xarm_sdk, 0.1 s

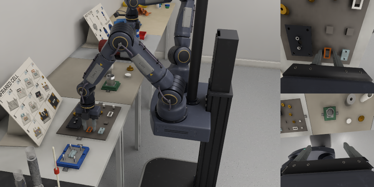R 329 -174 314, 0 0 -100, 0 -100 0, 110. L 443 261 19, 0 0 -100, -100 1 0, 35. Base. Camera -25 1389 900, 17 -85 -50, -98 -20 1
right.set_servo_cartesian([329.3, -174.3, 313.6, 180.0, 0.1, 0.0])
right.set_gripper_position(850)
left.set_servo_cartesian([442.7, 260.7, 19.0, -179.8, -0.1, -90.3])
left.set_gripper_position(273)
base.move(0.0, 0.0, 0.0)

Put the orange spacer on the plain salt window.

right.set_servo_cartesian([329.3, -174.4, 313.6, 180.0, 0.0, 0.0])
left.set_servo_cartesian([443.4, 260.8, 18.2, -179.8, -0.1, -90.3])
left.set_gripper_position(150)
